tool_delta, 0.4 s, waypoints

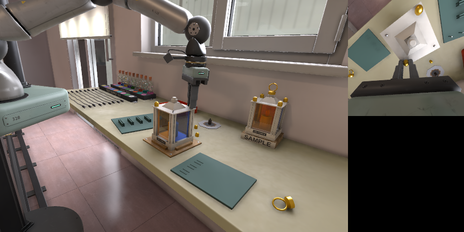R 67 165 601, 0 100 0, -25 0 97, 14. Base. Camera 1052, 2 33 94, 100 -5 0

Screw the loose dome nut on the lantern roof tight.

R500500499500500500515 B500500500
